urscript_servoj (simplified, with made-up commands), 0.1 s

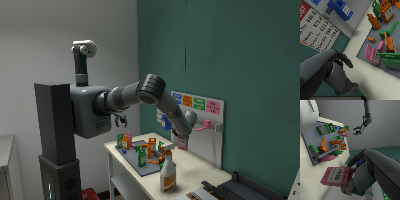R joints 76 123 -118 123 1 31 15, 450 -363 238, 64 3 -77, 8 99 10, 31, tips 16 13 124, 26 75 125, 6 45 63, -14 42 56. L joints 10 67 -23 119 60 -51 -9, 542 278 151, 13 12 -98, -70 71 -1, 28, tips 17 -16 124, 26 -76 125, 6 -44 75, -13 -40 66. Torso joints 682. Base. Camera -526 -975 667, 74 65 -18, 66 -75 -2
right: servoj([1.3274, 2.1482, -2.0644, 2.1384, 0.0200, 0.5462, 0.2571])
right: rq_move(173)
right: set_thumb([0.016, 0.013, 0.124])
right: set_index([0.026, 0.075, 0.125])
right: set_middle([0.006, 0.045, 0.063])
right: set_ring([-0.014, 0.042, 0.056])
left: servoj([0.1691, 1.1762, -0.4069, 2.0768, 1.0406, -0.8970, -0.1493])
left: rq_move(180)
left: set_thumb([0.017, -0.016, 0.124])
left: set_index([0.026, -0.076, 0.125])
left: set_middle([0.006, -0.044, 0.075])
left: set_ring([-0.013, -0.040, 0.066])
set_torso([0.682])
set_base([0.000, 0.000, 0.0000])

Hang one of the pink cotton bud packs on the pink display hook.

right: servoj([1.4237, 2.1913, -2.1316, 2.2176, 0.1226, 0.2871, 0.3033])
right: rq_move(214)
right: set_thumb([0.017, 0.024, 0.123])
right: set_index([0.025, 0.065, 0.123])
right: set_ring([-0.013, 0.042, 0.056])
left: servoj([0.1714, 1.1745, -0.4088, 2.0749, 1.0398, -0.8978, -0.1495])
left: set_thumb([0.016, -0.016, 0.124])
left: set_index([0.027, -0.077, 0.125])
set_base([0.000, 0.000, 0.0002])
